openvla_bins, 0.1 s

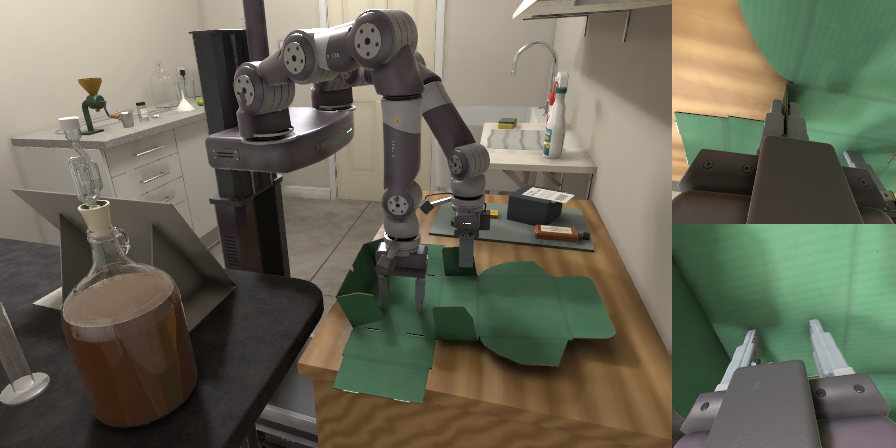R 134 159 889, 6 92 39, 96 6 -28, 60. L 288 79 967, 9 92 38, -28 39 -87, 8. Base. Camera 519, -5 -92 -40

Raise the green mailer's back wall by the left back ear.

128 128 128 128 128 128 163 120 124 129 128 128 128 22 128 128 128
